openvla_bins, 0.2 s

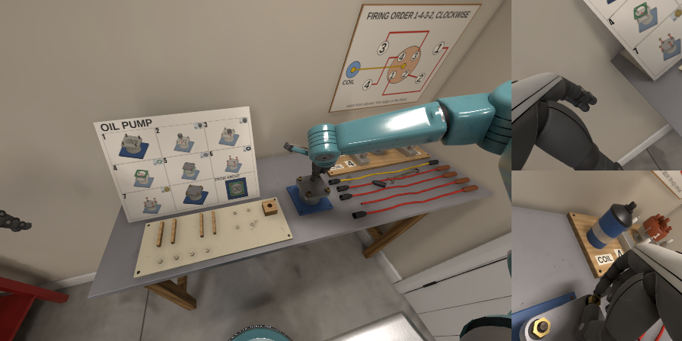R 211 20 580, 0 72 69, 68 -51 52, 9, tips 18 30 107, 18 64 108, 6 43 73. L -473 154 314, 0 71 70, 25 68 -69, 96, tips 15 12 123, 21 -106 124, 4 -106 125. Base. Head -14 44. Camera 481, 0 -71 -70

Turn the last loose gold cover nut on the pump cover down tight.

128 127 129 128 65 68 24 128 128 128 128 128 128 128 128 128 128 128 128 128 128 128 255 128 128 128 128 128 128 128 128 128 128 128 128 128 128
